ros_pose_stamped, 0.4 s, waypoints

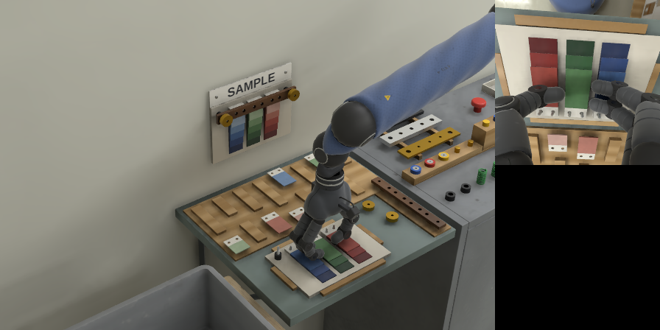R 599 -27 22, -1 0 -100, 11 99 0, 37, tips 0 -30 158, 15 29 161, -15 29 160. Base. Camera -318 1038 1225, 61 -55 -57, -67 -74 0
pose: {position: {x: 0.5995, y: -0.0272, z: 0.0221}, orientation: {x: -0.057, y: -0.998, z: 0.000, w: 0.003}}
gripper: {position: 0.0370}
thumb: {thumb_x: 0.0000, thumb_y: -0.0303, thumb_z: 0.1585}
index: {index_x: 0.0152, index_y: 0.0293, index_z: 0.1607}
middle: {middle_x: -0.0152, middle_y: 0.0291, middle_z: 0.1604}
base: {forward: 0.0000, left: 0.0000, turn_left: 0.000}

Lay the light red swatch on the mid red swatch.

pose: {position: {x: 0.6073, y: -0.0264, z: 0.0429}, orientation: {x: -0.058, y: -0.998, z: 0.000, w: 0.001}}
gripper: {position: 0.0379}
thumb: {thumb_x: 0.0000, thumb_y: -0.0308, thumb_z: 0.1585}
index: {index_x: 0.0152, index_y: 0.0293, index_z: 0.1606}
middle: {middle_x: -0.0152, middle_y: 0.0293, middle_z: 0.1603}
base: {forward: -0.0004, left: 0.0000, turn_left: 0.000}
